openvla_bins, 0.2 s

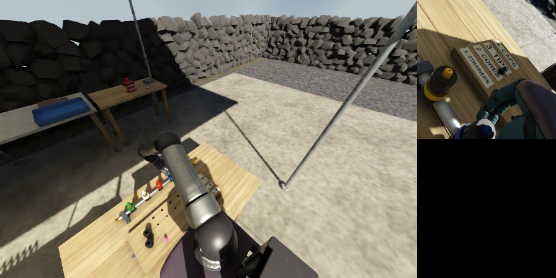R -265 230 950, 1 73 69, 96 20 -22, 25, tips 12 25 124, 24 64 125, 7 66 125, -10 43 56, -22 42 51. Base. Camera 887, 0 -74 -68

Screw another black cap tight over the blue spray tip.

128 128 128 127 188 184 27 128 128 128 128 128 128 128 127 128 128 128 128 128 128 128 128 128 128
